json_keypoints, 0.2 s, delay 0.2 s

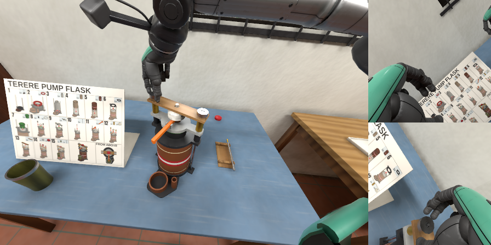R 525 -62 300, 0 0 -100, 99 14 0, 39, tips 15 20 124, 24 74 125, 6 73 125, -10 41 63, -22 40 58. L 427 373 470, 29 -20 -94, -76 54 -35, 40, tips 15 -19 124, 24 -74 126, 6 -74 125, -10 -41 66, -21 -39 60. Base. Head -19 27. Camera 190 -29 469, 71 -29 -64, -31 -95 8
{"right": {"points": [525.0, -61.7, 419.9, 495.8, -65.9, 300.0, 553.7, -57.8, 299.9], "thumb": [15.1, 19.9, 124.3], "index": [23.8, 73.5, 125.1], "middle": [6.2, 73.3, 125.4], "ring": [-10.2, 41.2, 63.2], "little": [-22.1, 40.0, 57.6]}, "left": {"points": [392.4, 396.6, 582.0, 404.2, 389.1, 459.1, 450.1, 356.5, 480.2], "thumb": [14.9, -19.1, 124.3], "index": [23.5, -74.3, 125.6], "middle": [6.0, -74.2, 125.0], "ring": [-9.6, -40.6, 65.8], "little": [-21.3, -39.3, 59.6]}, "base": [0.0, 0.0, 0.000], "head": [-0.327, 0.474]}

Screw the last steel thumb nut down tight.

{"right": {"points": [527.5, -63.7, 419.5, 511.5, -88.7, 299.6, 542.1, -38.8, 299.4], "thumb": [14.9, 20.1, 124.3], "index": [23.9, 73.8, 125.4], "middle": [6.2, 73.2, 125.4], "ring": [-10.2, 41.1, 65.5], "little": [-21.1, 39.9, 58.8]}, "left": {"points": [392.7, 396.4, 581.6, 404.4, 389.0, 458.7, 450.4, 356.4, 479.7], "thumb": [14.8, -19.2, 124.3], "index": [23.5, -74.4, 125.6], "ring": [-9.7, -40.6, 65.7], "little": [-21.1, -39.4, 59.7]}, "base": [0.0, 0.1, 0.000]}
